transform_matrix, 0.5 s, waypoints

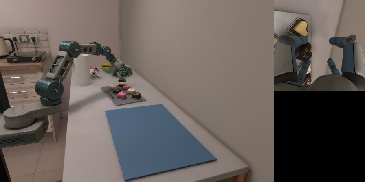R 741 353 121, 62 12 -78, 67 -59 45, 88, tips 0 -56 157, 51 0 157, 0 51 157, -55 0 157. Base. Camera 394 -1010 517, 29 89 -35, 95 -30 1
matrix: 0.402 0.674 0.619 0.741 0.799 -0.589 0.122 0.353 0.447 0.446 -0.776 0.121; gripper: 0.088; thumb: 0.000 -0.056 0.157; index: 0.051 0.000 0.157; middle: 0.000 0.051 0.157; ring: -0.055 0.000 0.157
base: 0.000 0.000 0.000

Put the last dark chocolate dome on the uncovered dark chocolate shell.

matrix: 0.440 0.639 0.631 0.745 0.776 -0.624 0.092 0.368 0.453 0.449 -0.770 0.121; gripper: 0.083; thumb: 0.000 -0.053 0.158; index: 0.050 0.000 0.157; middle: 0.000 0.050 0.157; ring: -0.049 0.001 0.157
